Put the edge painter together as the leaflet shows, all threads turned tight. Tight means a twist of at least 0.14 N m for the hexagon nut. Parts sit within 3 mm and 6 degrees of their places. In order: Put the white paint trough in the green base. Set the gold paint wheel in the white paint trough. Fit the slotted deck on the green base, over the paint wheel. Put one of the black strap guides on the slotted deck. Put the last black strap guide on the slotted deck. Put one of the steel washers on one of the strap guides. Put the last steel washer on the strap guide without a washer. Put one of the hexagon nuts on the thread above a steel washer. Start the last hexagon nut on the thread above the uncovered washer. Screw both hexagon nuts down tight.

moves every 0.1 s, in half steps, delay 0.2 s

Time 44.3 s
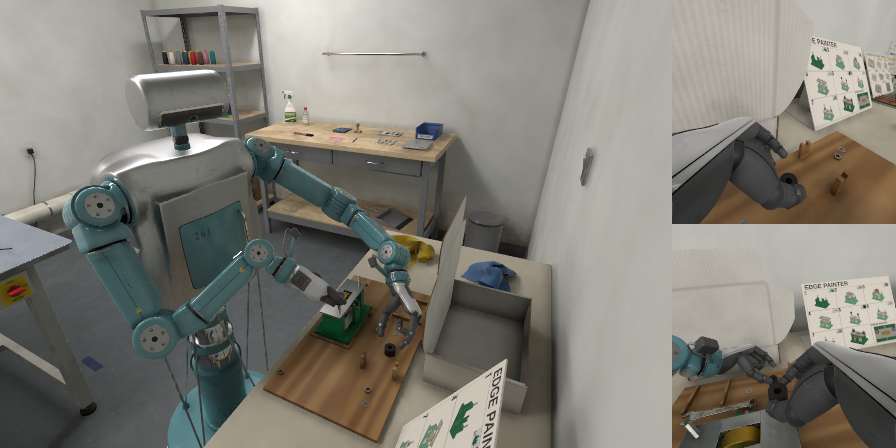C527 R498643435559571539554500416012t515528624i516565625m507545563e399645408 L531665422453571448426500567028t515483624i515423625m506456574e500620525

R500508500
R500510500
R500510500
R500510500
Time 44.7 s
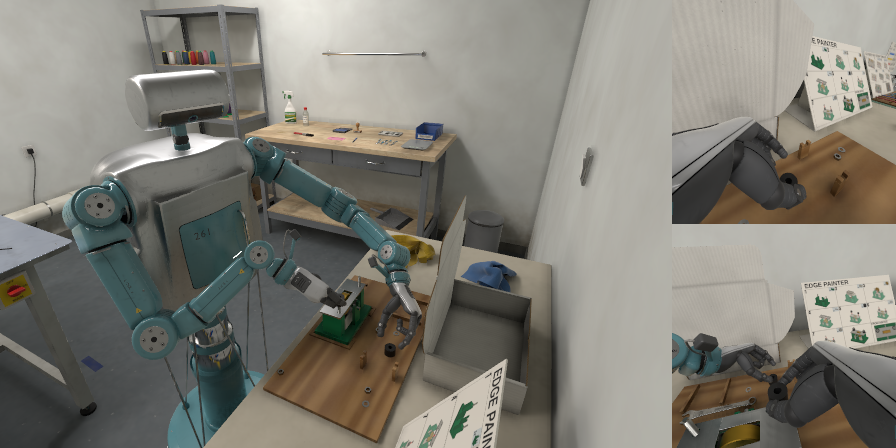C527 R498644435559571539554500416012t515528624i516565625m507545563e398646408 L531665422453571448426500567028t515483624i515423625m506456574e500620525

R500510500
R499510499
R499510499e496500496
R500512500e498500494
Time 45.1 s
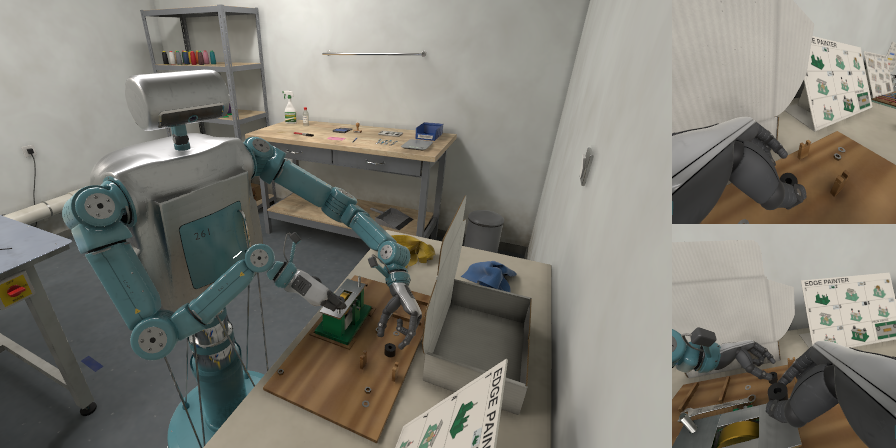C527 R498647435559571539555500416012t515528624i516565625m507545563e397646408 L531665422453571448426500567028t515483624i515423625m506456574e500620525

R500510500
R500510500
R500510500
R500510500
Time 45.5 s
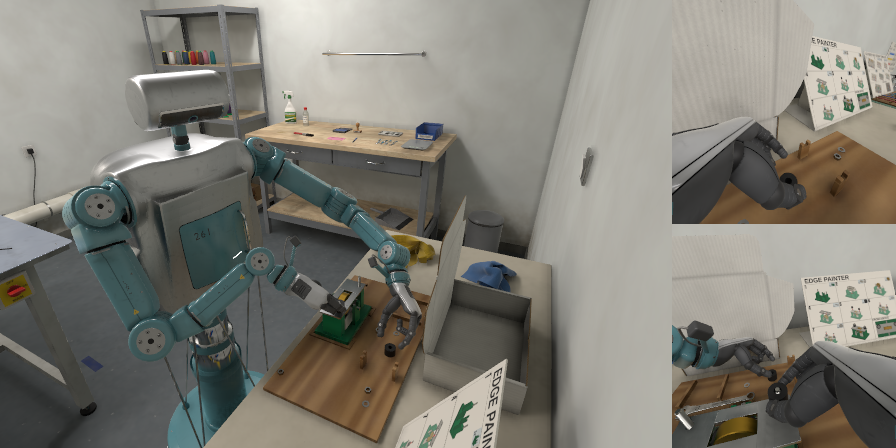C527 R498649435559571539554500416012t515528624i516565625m507545563e396646407 L531665422453571448426500567028t515483624i515423625m506456574e500620525

R500510500
R500510500
hold
hold
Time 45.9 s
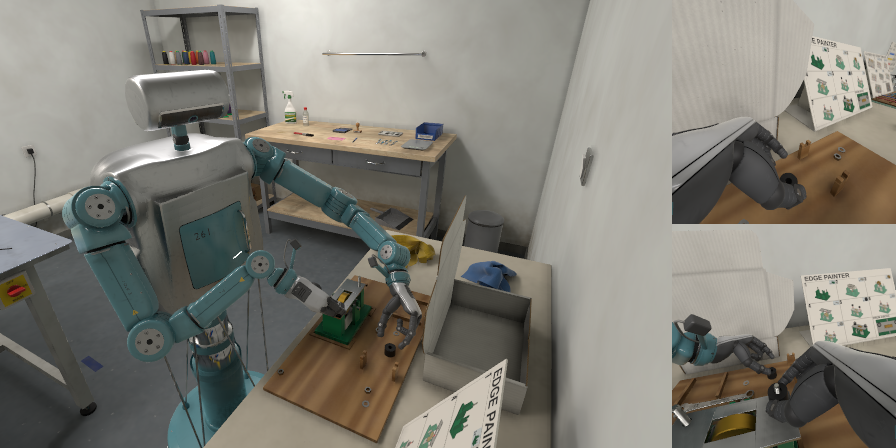C527 R498651435559570539555500416012t515528624i516565625m507545563e395647407 L531665422453571448426500567028t515483624i515423625m506456574e500620525

Rt500510498i501490497
Rt500503499i500497499
Rt500499500i500501500
Rt500499500i500501500
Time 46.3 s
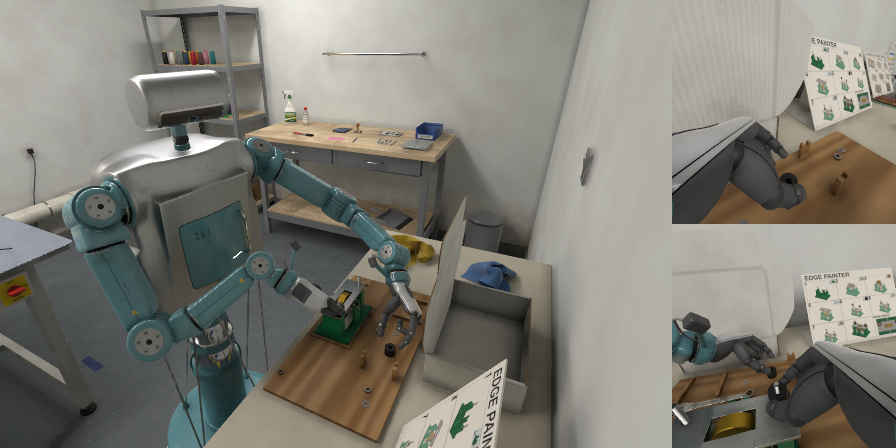C527 R498652435560570539555500416012t515528624i516565625m507545563e395647408 L531665422453571448426500567028t515483624i515423625m506456574e500620525

Rt500498500i500502500
Rt500498500i500502500
Rt500494500i500507500m500499502
Rt500493500i500508500m500499506
Rm500499508
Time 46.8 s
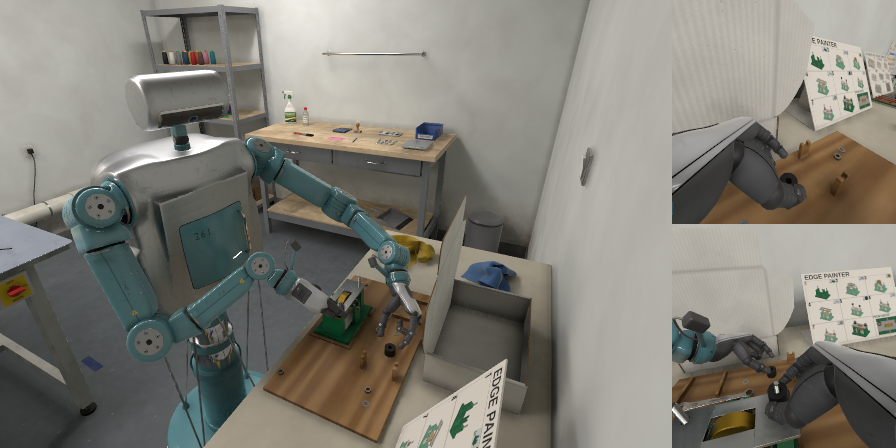C527 R498652435559571539554500416016t516525624i515567625m507545563e395647408 L531665422453571448426500567028t515483624i515423625m506456574e500620525

Rm500499507
Rm499500505
Rm499501503
Rm500501502
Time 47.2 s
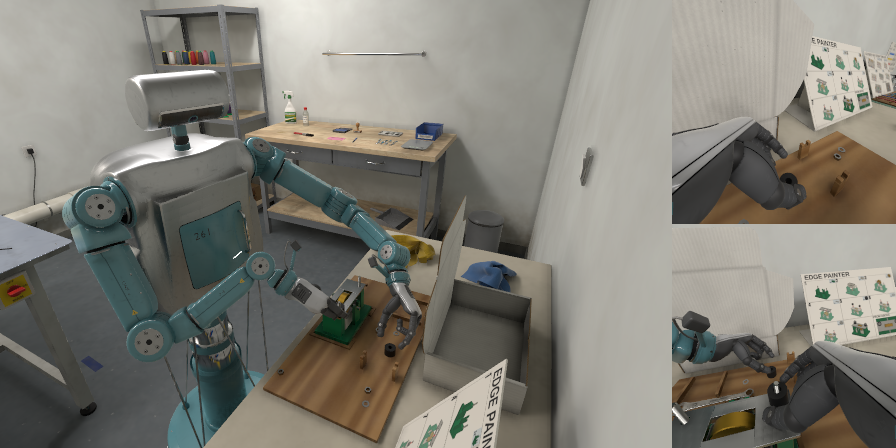C527 R498652435559571539554500416025t515519624i515575626m507543570e395647408 L531665422453571448426500567028t515483624i515423625m506456574e500620525

hold
R500498500m500500501
R500488500
R497476497500498500500
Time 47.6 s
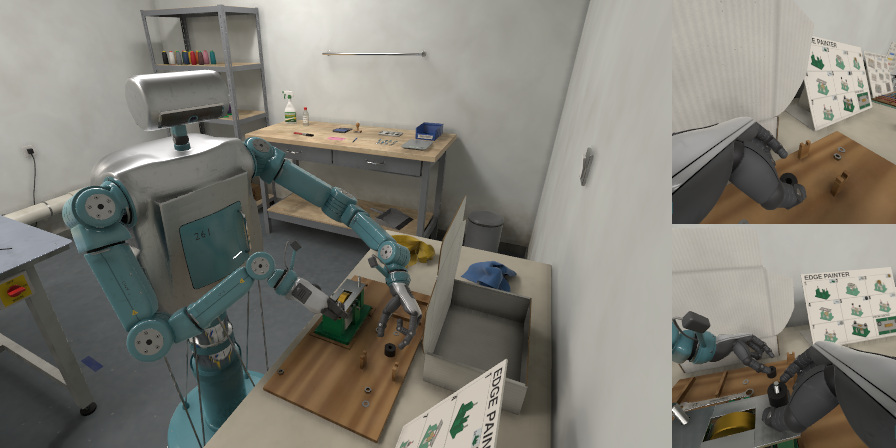C527 R498652435559571539554500416026t515518624i515575626m506544574e395647408 L531665422453571448426500567028t515483624i515423625m506456574e500620525

R490462482500490500500
R479452465500482500500
R469458450500478500500e474476429
R466468447500478500500e465474427
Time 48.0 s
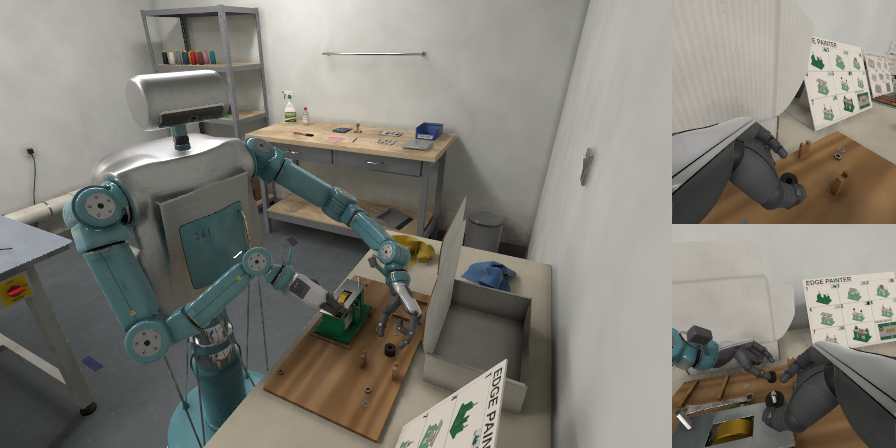C527 R497646433558570542558500419026t515518624i515575626m506544574e396646405 L531665422453571448426500567028t515483624i515423625m506456574e500620525

R474480459500484500500
R485488474500490500500
R492496488
hold
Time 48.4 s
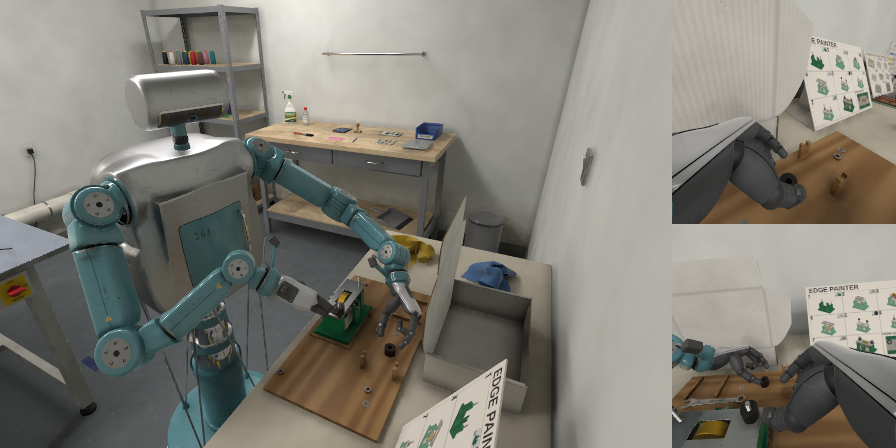C527 R490640423552570549569500427026t515518624i515575626m506544574e390641392 L531665422453571448426500567028t515483624i515423625m506456574e500620525

hold
hold
L501508501
L503516500
L503528500
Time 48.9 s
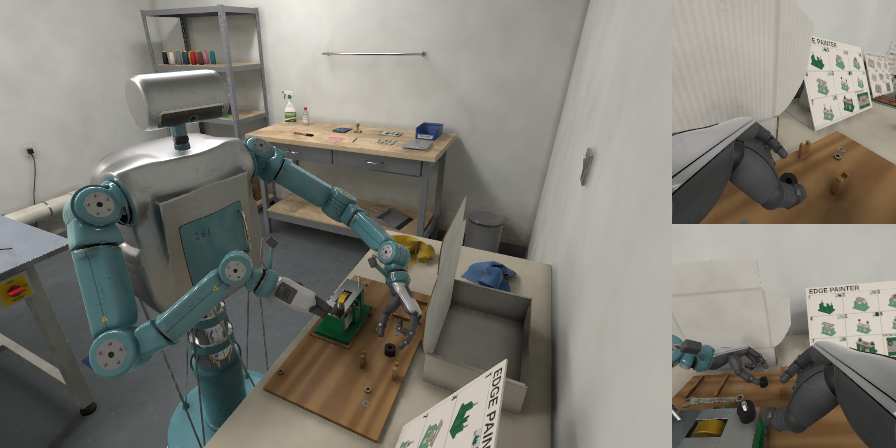C527 R490639423551570549570500428026t515518624i515575626m506544574e388641390 L531665422453571448426500567028t515483624i515423625m506456574e500620525

L500534500
L499530501
L500520500
L501510499
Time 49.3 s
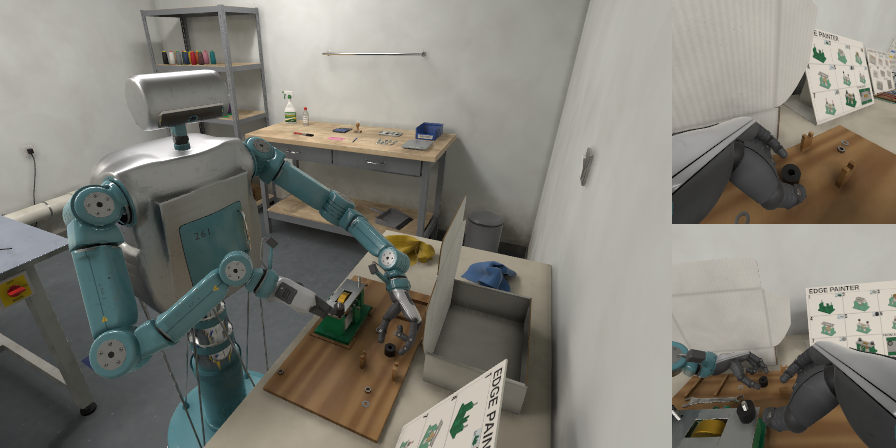C527 R490639422551571549570500428026t515518624i515575626m506544574e388641390 L531671422452571448426500567028t515483624i515423625m506456574e498623523

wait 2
Lt500497500i500502500
Lt500495500i500505500
Lt500495500
Lt500496500i500504500
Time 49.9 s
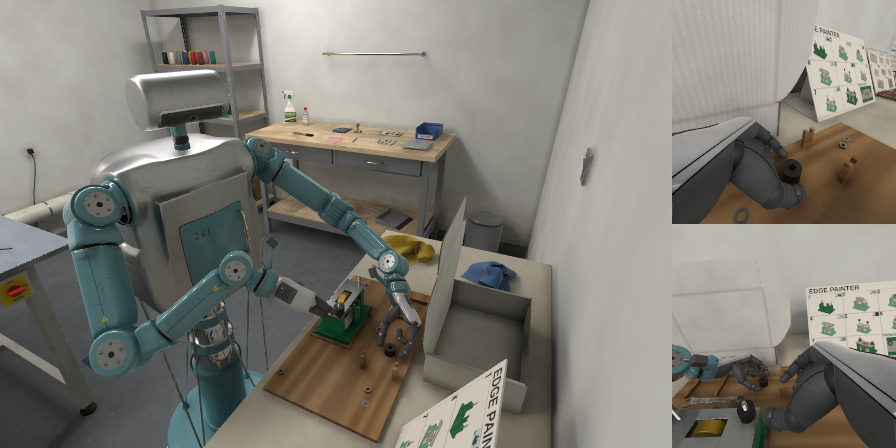C527 R490639423551571549570500428026t515518624i515575626m506544574e388641390 L532673422453571448426500567028t515483624i515423625m506456574e497624522

Lt500496500i500504500
Li500504500
Lt500496500i500504500
Lt500496500i500504500
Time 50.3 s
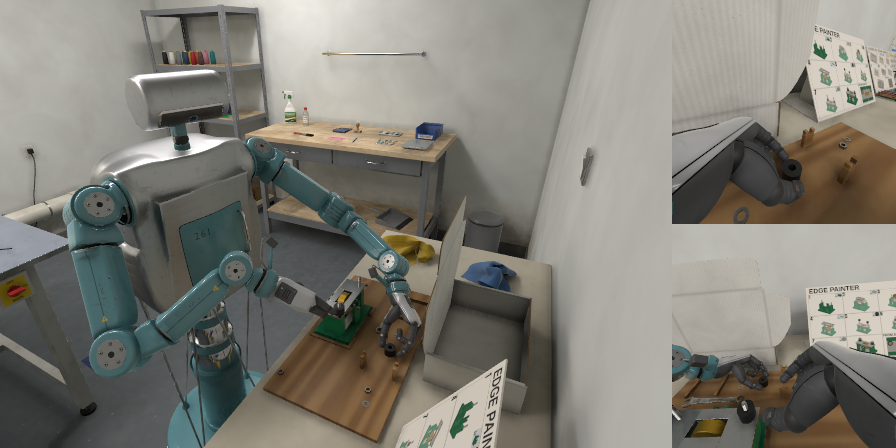C527 R490639423551571549570500428026t515518624i515575626m506544574e388641390 L532673422453571448426500567020t515477624i515429625m506456574e497624522

Lt500496500i500504500
Lt500496500i500504500
Lt500499500i500502500
Lt500494498i501506498m500500498
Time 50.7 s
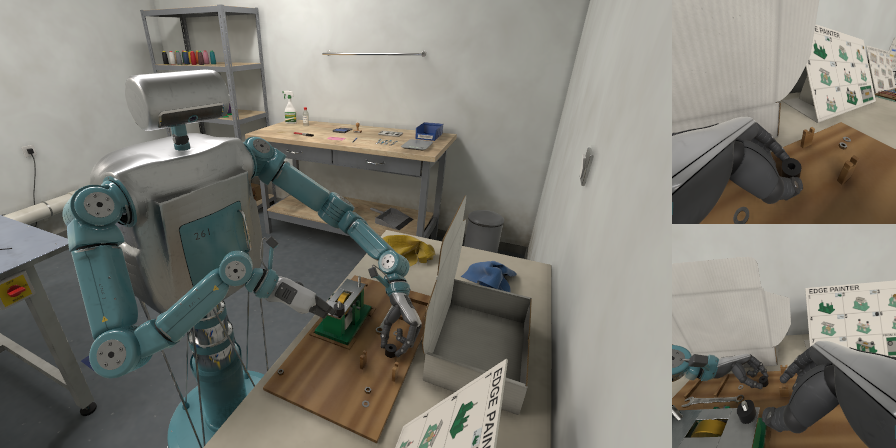C527 R490639423551571549570500428026t515518624i515575626m506544574e388641390 L532673422453571448426500567014t516473624i515433625m506456574e497624522

Lt500489497i501511497m500500497
Lt501487496i502512496m500500497
Lm500500497
Li502512497m500500497
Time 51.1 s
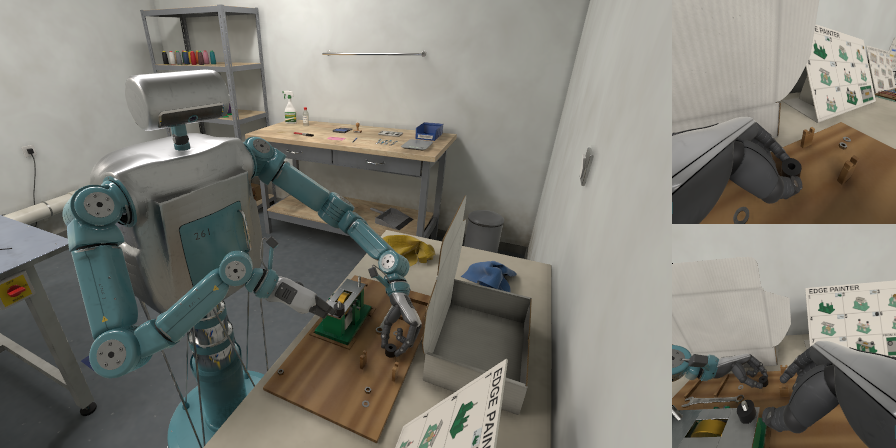C527 R490639423551571549570500428026t515518624i515575626m506544574e388641390 L532673422453571448426500567012t515472624i516435625m506456573e497624522

Lt501488497i501512497m500500497
Lm500500497
hold
Lm500500497
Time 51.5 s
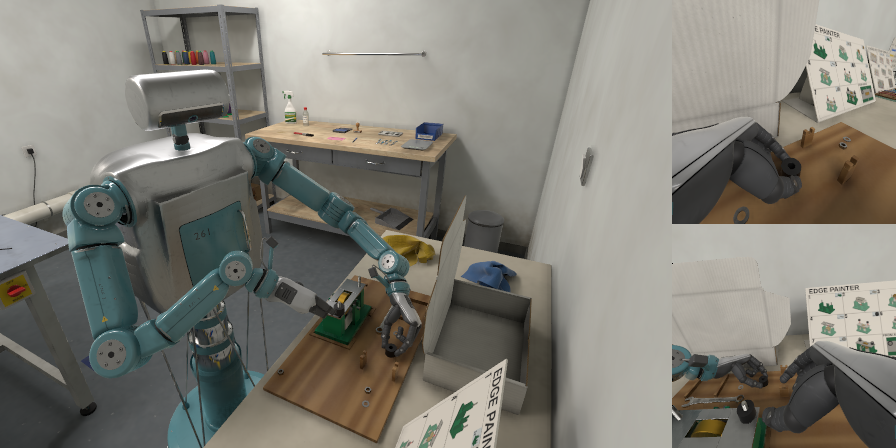C527 R490639423551571549570500428026t515518624i515575626m506544574e388641390 L532673422453571448426500567011t515472624i516435625m507456569e497624522

Rt499497501i499505501
Rt499488501i499514501 Lm500500497
Rt500478501i500524500
Rt500474498i500524497
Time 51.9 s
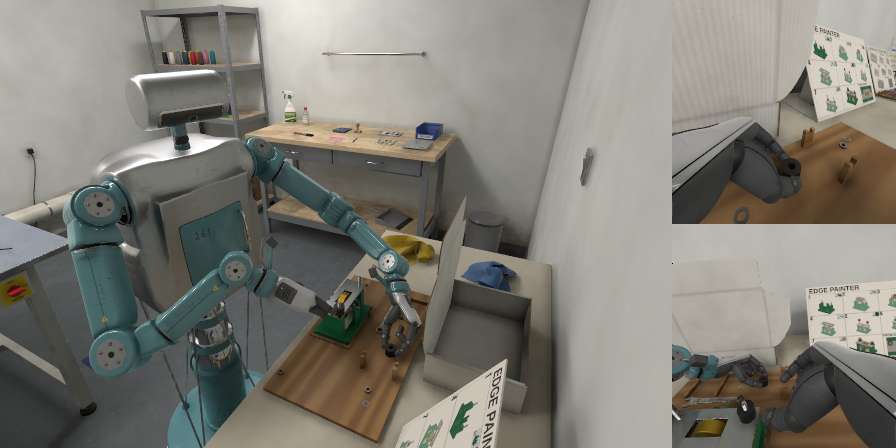C527 R490639423551571549570500428029t515516625i515578626m506544574e388641390 L532673422453571448426500567011t515472624i515435625m507456566e497624522

Rt501481497i501516497 Lm500499498
hold
hold
hold
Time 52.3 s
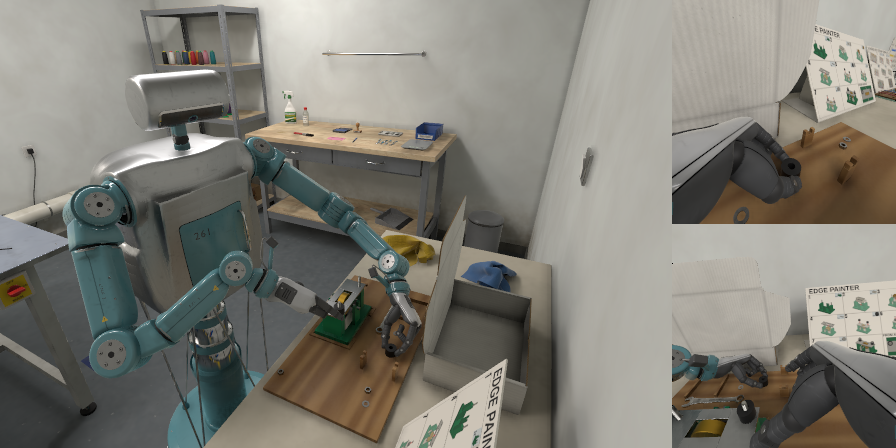C527 R490639423551571549570500428068t515490624i515603625m506544574e388641390 L532673422453571448426500567012t515472624i515435625m507456563e497624522

hold
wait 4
R505504493497498503500t500507502i500498501 L499488501
R511510485494496505500t500513502i500493502 L498472504500498500500e514484522
R519520473487494509500t500515500i500489501 L493452522499494499500e522472555
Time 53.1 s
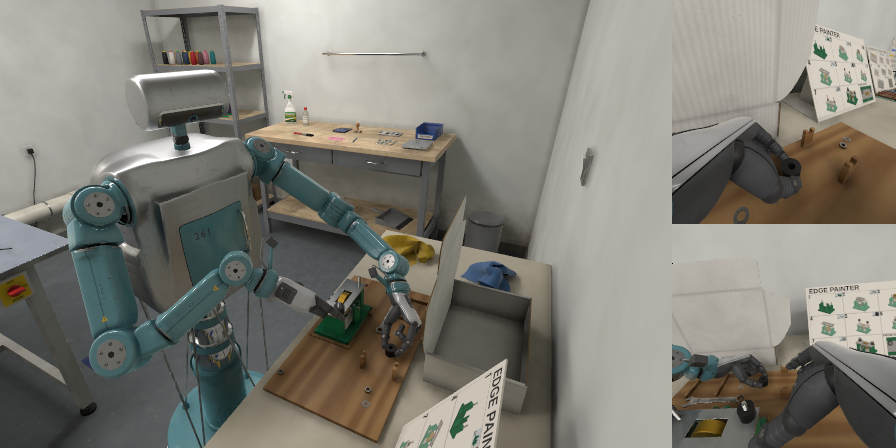C527 R490639422551571549570500428071t516488623i515605624m506544574e388641390 L531672422453571448426500567012t515472624i515435625m507455562e497624522

R528530462481490514500t500512497i500488501 L480436544499492501500
R534536454475488517500t500509491i500489495 L471428563499488501500
R537540448472488520500t500512484i500489488 L467426572500486500500
R537542446472486520500t500510486i500488483 L464428577499486501500
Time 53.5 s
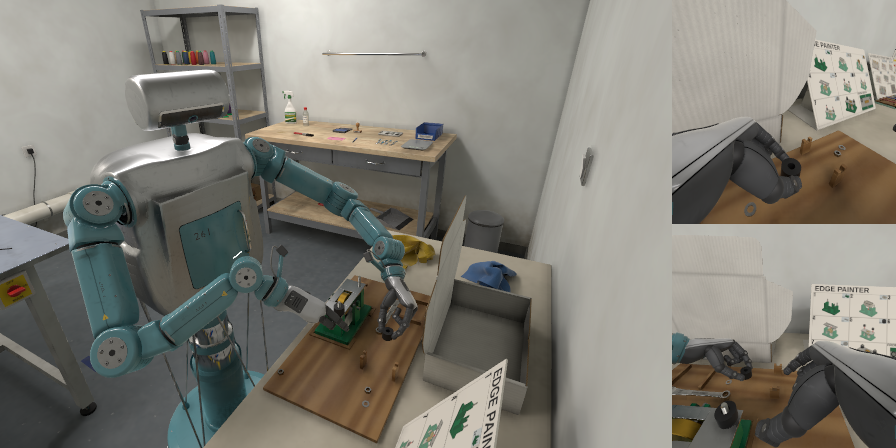C527 R494645416542580544574499433048t516505623i516592626m506544574e392637387 L529661429455571445423500563012t515472624i515435625m507455562e501619533

R537542446473486521500t501511490i501490487 L463430581500488503500
R539544447472488520500t501511496i501490493 L461436586500488503500
R540544449470488521500t500507498i501490498 L461442586500486503500
R539544447470486521500t500503499i501495499 L461456583501488501500
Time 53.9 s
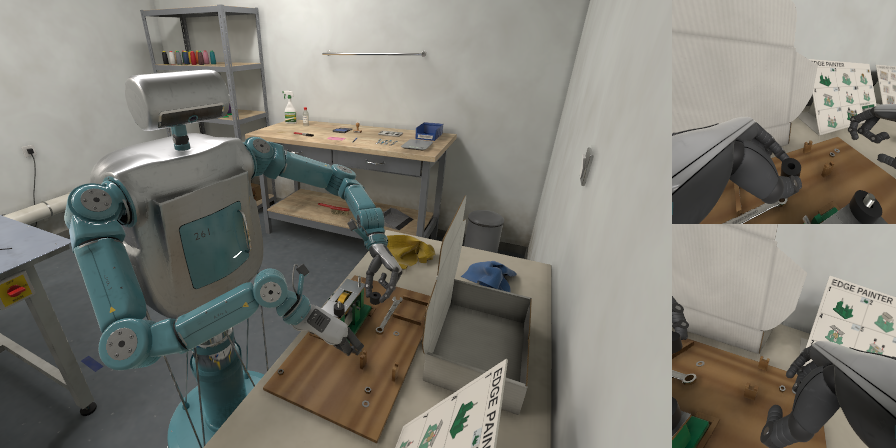C527 R501655404525592530581497441027t517518607i516577609m506544574e400630384 L522646445462571441416501555012t515472624i515435625m507455562e500611555

R539542447472486520500i501495500 L466474576501490501500
R534540451475488517500i500498500 L477496550499492501500
R529536458476490516500 L489512523
R522528467484494512500i500499500 L497514508
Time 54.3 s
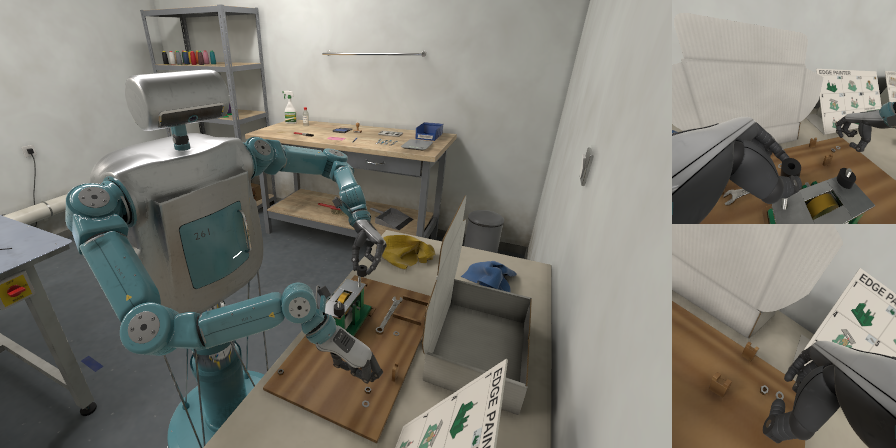C527 R509664392508599511587499450018t517523606i517569608m506544574e410623386 L515639462467571437412501547012t515472624i515435625m507455562e494602574

R514516480490496506500t500504499i501495498m500500498 L500508503501500501500
R506506492494498502500t500502500i500499500m500500501
Rt500504499i500497499m500500499 L500502500
Rt500501501i499502501m500500501 L500502500
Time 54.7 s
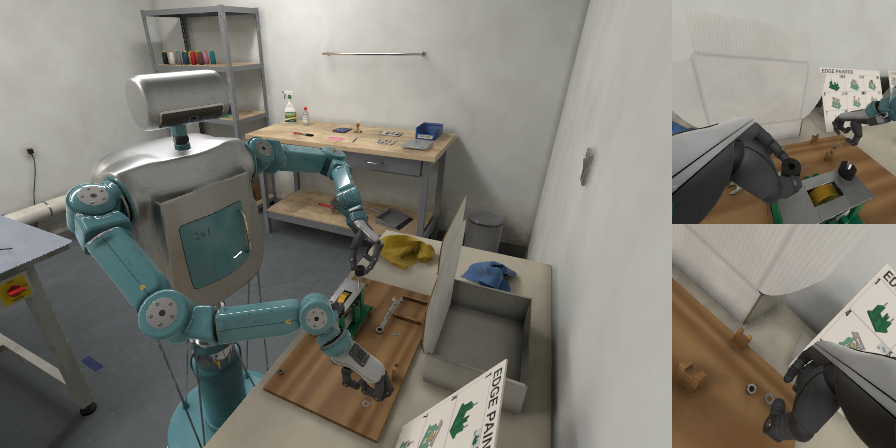C527 R513669385500600501589500454015t517525606i518566607m506544573e418619390 L514641464468570437411500546012t515472624i515435625m507455562e492600577

Ri500502501
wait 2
L499502501
L499506501
L499510501
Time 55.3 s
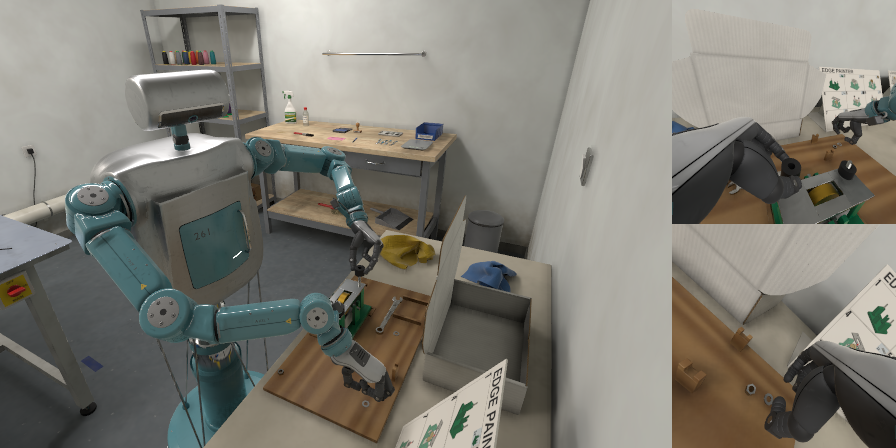C527 R513669385500600500589500454014t517527607i517568608m506544574e418619390 L514641464467570437411500546012t515472624i515435625m507455562e492601577

L499510501
L501508501
L501506501
L500506500
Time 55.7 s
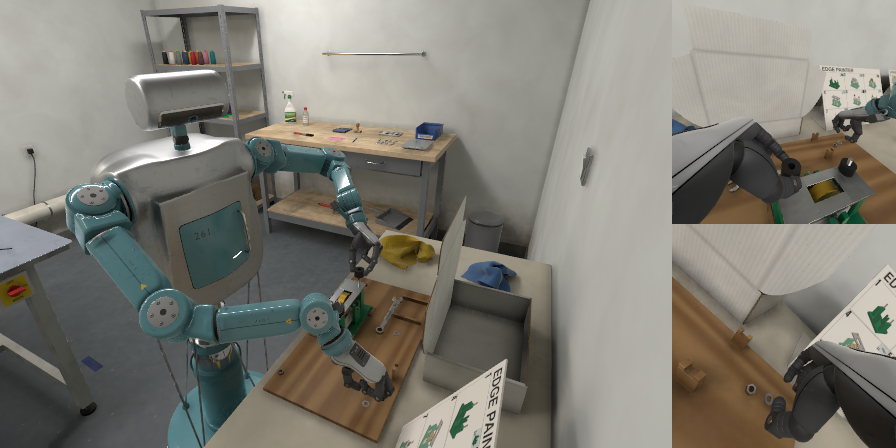C527 R513669385500600500589500454014t517527607i517568608m506544574e418619390 L513642464467570437411500546012t515472624i515435625m507455562e492601577

L500506500
L500506500
L500508500
L500508500
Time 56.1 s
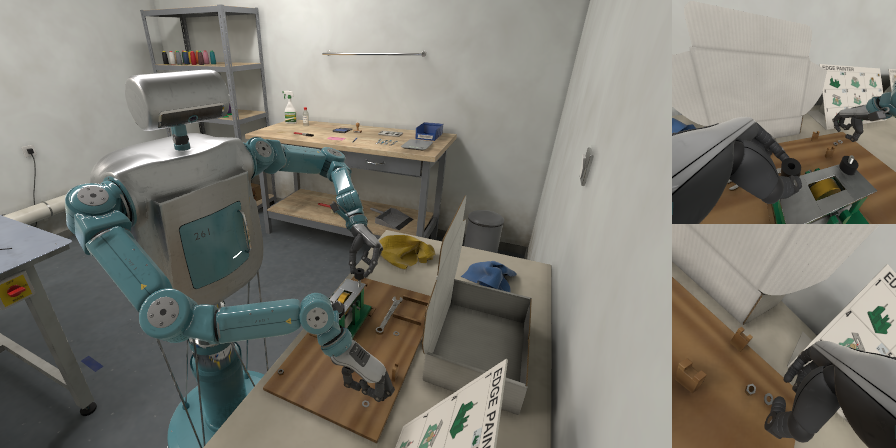C527 R513669385500600500589500454014t517527607i517568608m506544574e418619390 L514644464467570437411500546012t515472624i515435625m507455562e492602577

L500510500
L499510499
L499510499
L500510500
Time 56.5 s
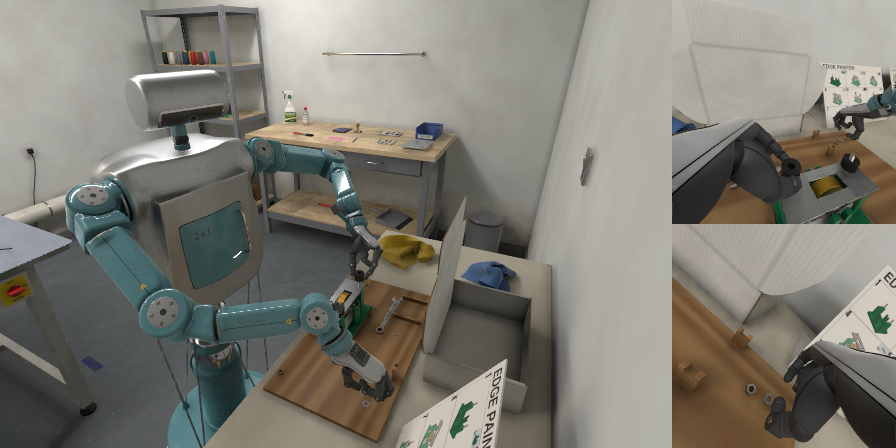C527 R513669385500600500589500454014t517527607i517568608m506544574e418619390 L514646464467570437411500546012t515472624i515435625m507455562e492602577

L501510501
L501510501
L500510500
L500510500
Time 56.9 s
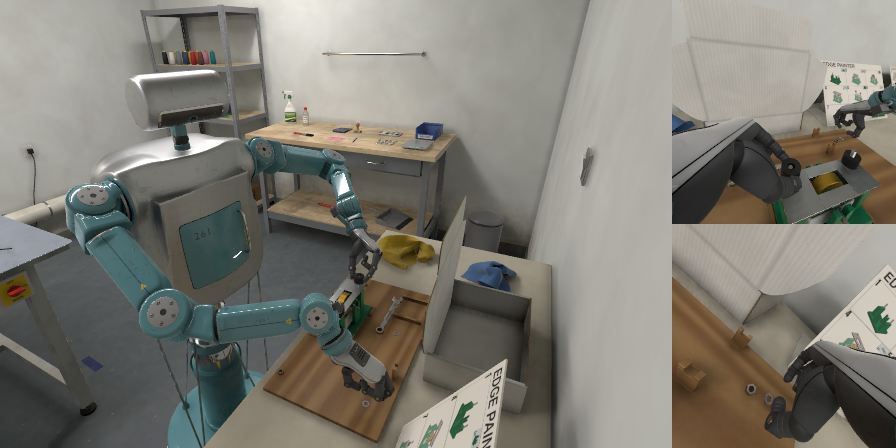C527 R513669385500600500589500454014t517527607i517568608m506544574e418619390 L513648464467570437411500546012t515472624i515435625m507455562e491603576

L500510500
L500510500
L500510500
L500510500
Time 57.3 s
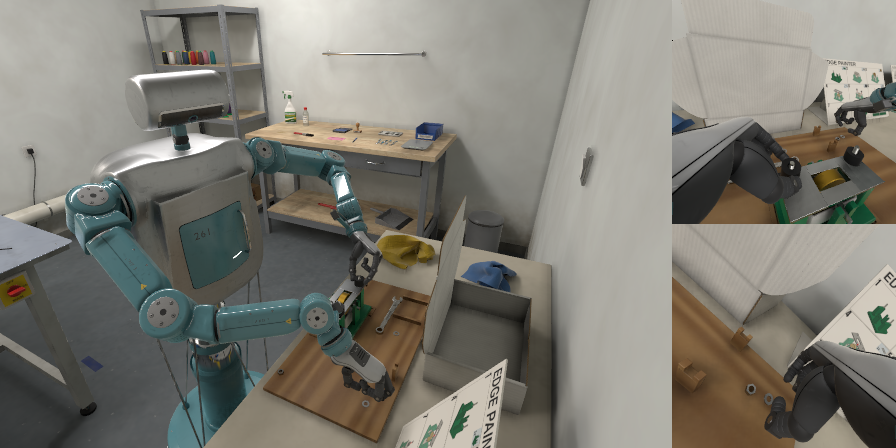C527 R513669385500600500589500454014t517527607i517568608m506544574e418619390 L514650464467570437411500546012t515472624i515435625m507455562e491604576

hold
hold
R501512499 L500502500t501489498i502511497
R501524499 Lt500495499i500505499
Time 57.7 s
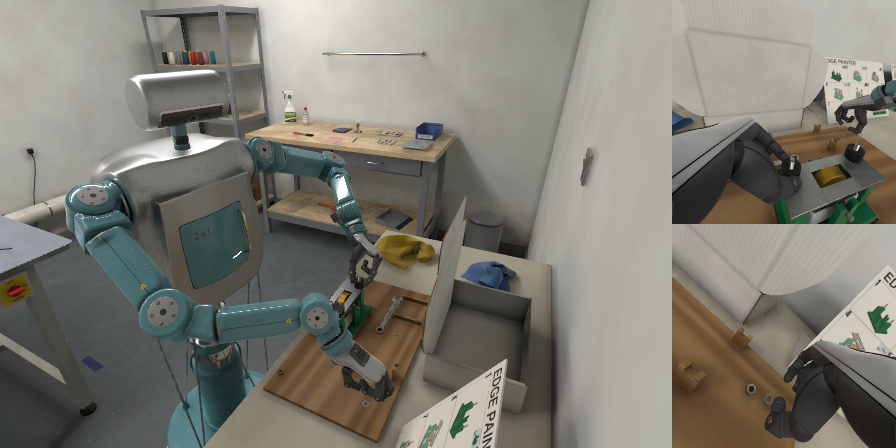C527 R513669386500600500589500454014t517527607i517568608m506544574e418619390 L514652464467570437411500546012t516472624i515435625m507455562e491605576

R500536500 Lt500501500i499500500
R500538500 L500500500i500499500
R500530500 L500492500t500502500i501498500
R500520500 L500480500500502497500t500502500i501498500
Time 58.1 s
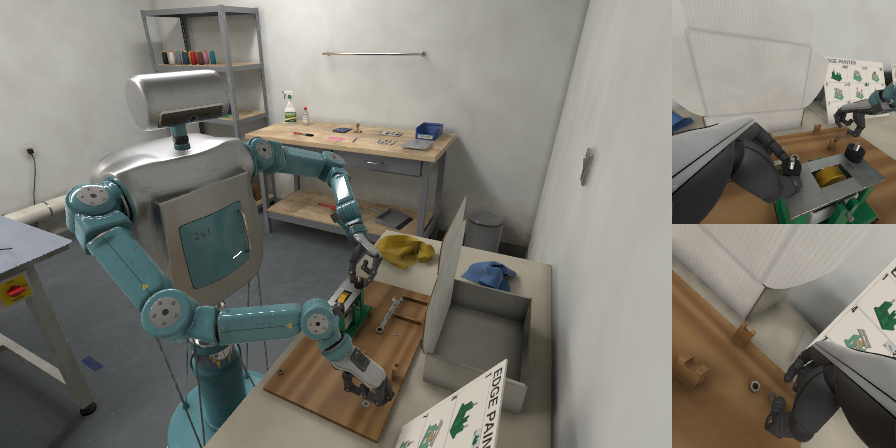C527 R513674385500600500589500454014t517527607i517568608m506544574e418620392 L514652464467570437411500546013t516473624i515434625m507455562e491605576

R500510500 L502472496503510492500t500504500i500496500
L506470492505520488500t500507500i500493500m500501505
L512474487508526485500i499494500m500501506
L517474483508530482500m500499507
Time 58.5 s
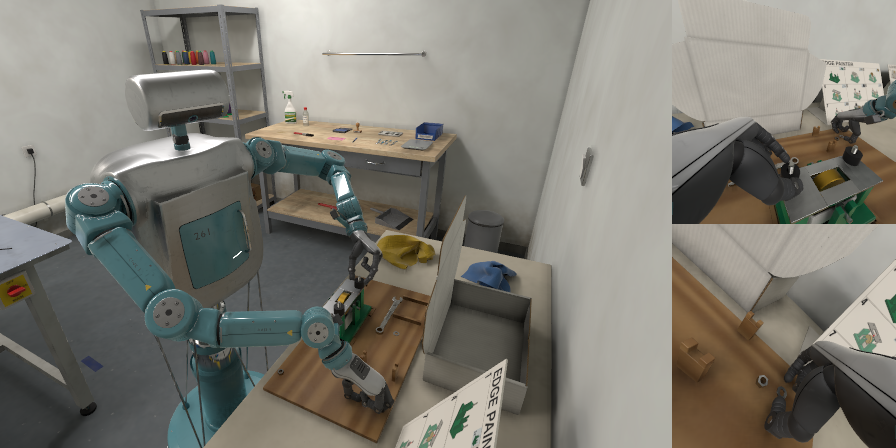C527 R513678385500600500589500454014t517527607i518567607m506544574e419621393 L514648464468572439413502548017t516475624i516431625m507455562e492603576

Rt501500500 L520478477510532481500i500498500m500500506
Ri499500501 L521484473510530481500t499501500i500499500m500500505
Rt501499500 L523490472510530481500m500501504
L523492472510532481500e525498456
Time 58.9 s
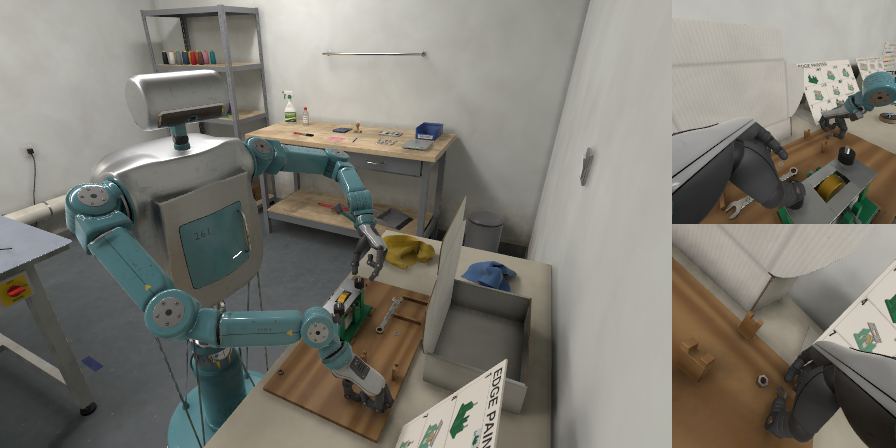C527 R513678385500600500589500454014t517527606i518567607m506544574e419621393 L517643461465579450425509566026t516481624i515426625m507455570e496601571

Ri499501501 L523494472510532481500
L523496472508530479500
L524500473507530481500
L526502472508530482500
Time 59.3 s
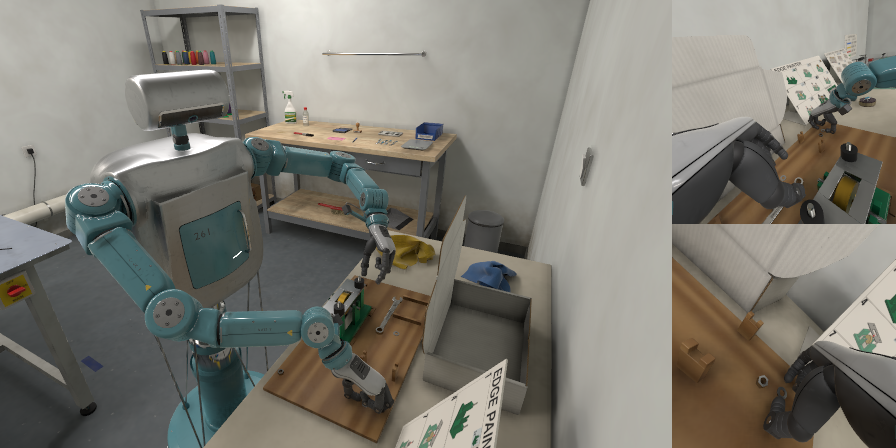C527 R513678385501600500589500454014t518526606i517567607m506544574e419621393 L521642456467587464444512582026t515481624i515425625m507456574e501601562

L523504472510530481500
Rt499501500 L522504470510530481500
L523506472510530481500
L521508473508530479500
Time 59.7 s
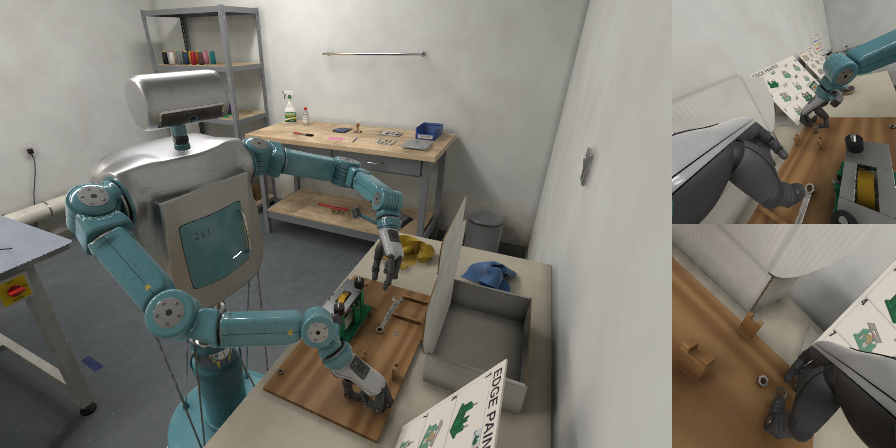C527 R513678385501600500589500454014t518526606i517567607m506544574e419621393 L527642450473593476465513593026t515481624i515425625m507456574e505602550

L521508473508530479500
Ri499502501 L520510474510530481500
L520512474510530481500
L518516476508530482500
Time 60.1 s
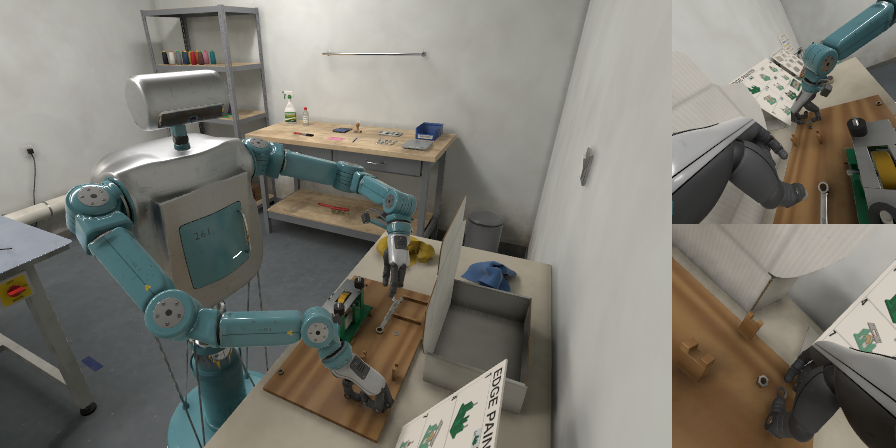C527 R513678385501600500589500454014t517527606i517567607m506544574e419621393 L531644445482598488489511599026t515481624i515425625m507456574e508602538

L517518477508528482500
L514520482508524485500
Rt500499500 L509516489505518488500
Rt501499500i499502502 L504510496503512492500
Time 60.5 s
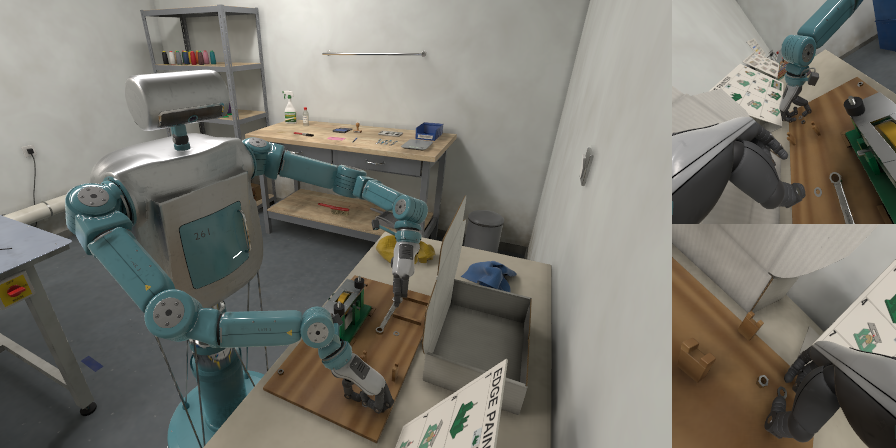C527 R513678385501600500589500454014t517527606i517567607m506544574e419621393 L536647440493600497512504599026t515481624i515425625m507456574e508601526

L501506499
hold
hold
hold
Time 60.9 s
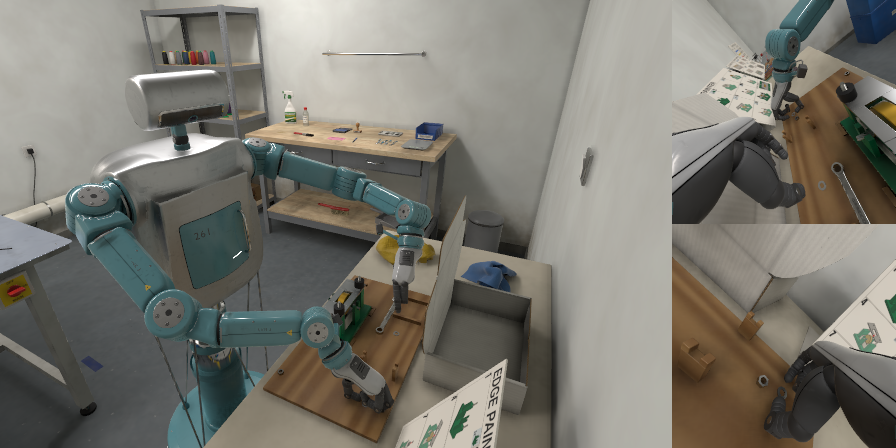C527 R513678385501600500589500454014t517526606i517567607m506544574e419621393 L537649439500600500521500598026t515481624i515425625m507456574e508601521

hold
R500502500
Rt500505500i500496501
Ri501495500
Ri501495500
R497502500i501495500
Rt500501500i500495500
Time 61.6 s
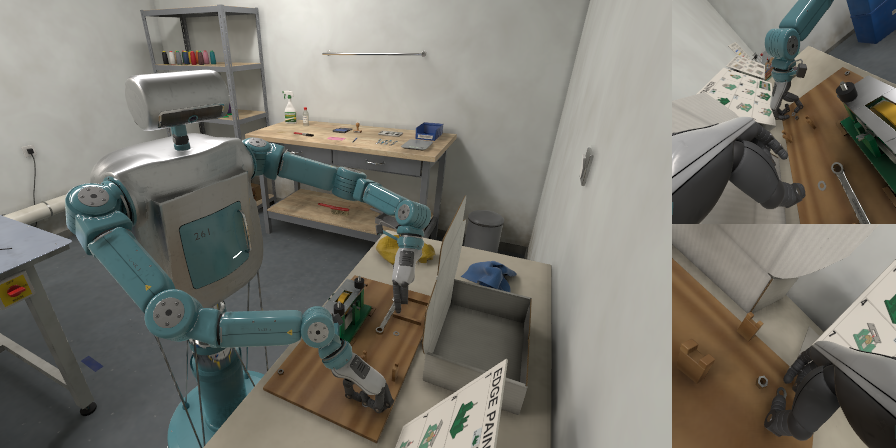C527 R513678385501600500589500454010t518529606i517565608m506543574e419621393 L537649438500600500521500598026t515481624i515425625m507456574e508601521

Rt500502500i500495500
Rt500503500i500495500
Rt500503500i501495500
Rt500499500i500499500
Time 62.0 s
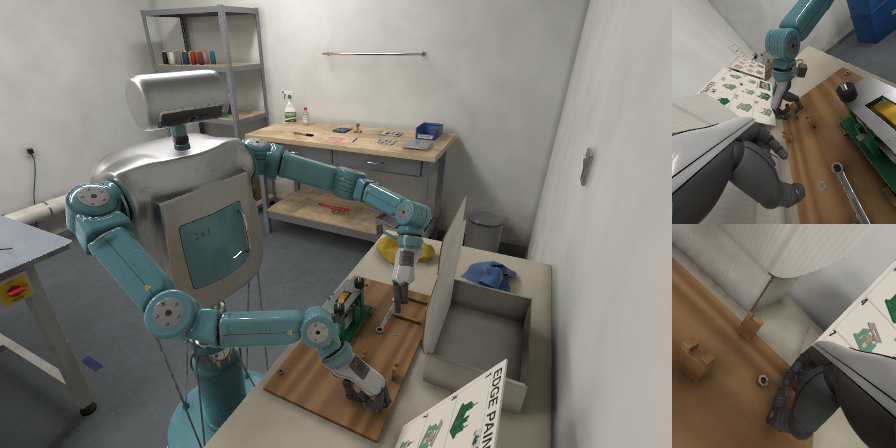C527 R513678385500600500589500454005t518532606i518559608m506543574e418621393 L537649438500600500521500598026t515481624i515425625m507456574e508601521

R500502500t500502498i500498498m500500499 L500500500
Rt500503498i500497498m500500497
Rt501504498
Ri501496498m500500497
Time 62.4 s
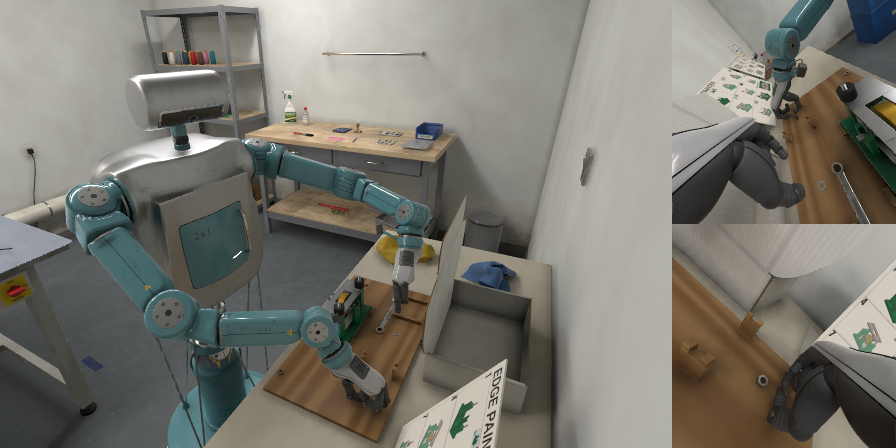C527 R513678385500600500589500454004t517532607i518558608m506543574e418621393 L537649438500600500521500598026t515481624i515425625m507456574e508601521

Rm500500497
Rt500503498m500500497
hold
Rm500500497
